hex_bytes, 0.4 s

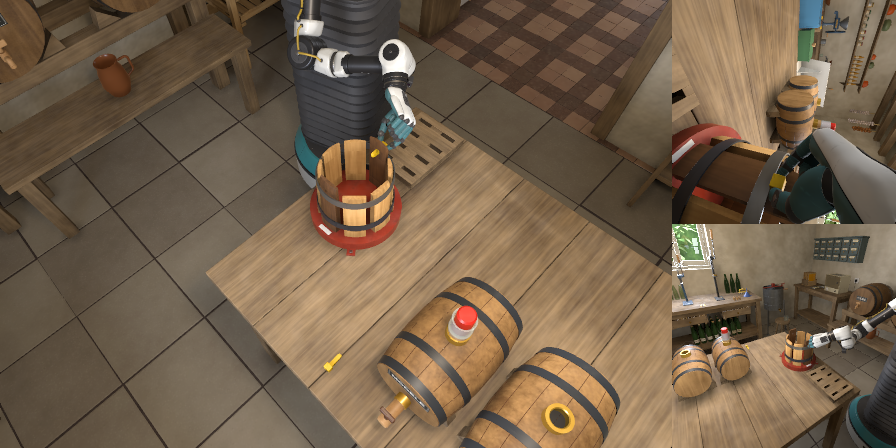R 82 951 822, -57 61 -56, 70 0 -72, 6, tips 16 31 124, 16 59 126, 7 45 62, -10 43 56, -22 42 51. Base. Camera 1909, -4 85 52, 100 5 0

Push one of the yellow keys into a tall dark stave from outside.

8027FF7F9800800800F187F77588297E88A4834800800800800800800800800800800800800
